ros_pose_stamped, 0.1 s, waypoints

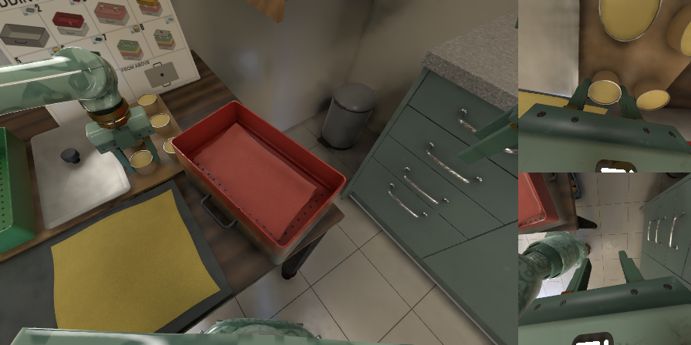R 414 -307 991, 12 13 -99, 71 -71 -1, 51. L 494 286 802, -16 -10 -98, 56 -83 -1, 49. Base. Head 2 57. Camera 185 2 1248, 55 2 -84, 4 -100 0
right_pose: {position: {x: 0.4136, y: -0.3072, z: 0.9912}, orientation: {x: -0.921, y: -0.381, z: -0.078, w: 0.037}}
right_gripper: {position: 0.0506}
left_pose: {position: {x: 0.4937, y: 0.2859, z: 0.8023}, orientation: {x: 0.952, y: 0.293, z: -0.088, w: 0.023}}
left_gripper: {position: 0.0494}
base: {forward: 0.0000, left: 0.0000, turn_left: 0.000}
head: {pan: 0.036, tilt: 0.993}

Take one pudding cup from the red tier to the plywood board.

right_pose: {position: {x: 0.4133, y: -0.3070, z: 0.9904}, orientation: {x: -0.921, y: -0.380, z: -0.073, w: 0.037}}
left_pose: {position: {x: 0.4932, y: 0.2861, z: 0.8033}, orientation: {x: 0.952, y: 0.293, z: -0.088, w: 0.023}}
left_gripper: {position: 0.0644}
base: {forward: -0.0004, left: 0.0000, turn_left: 0.000}
head: {pan: 0.049, tilt: 0.988}
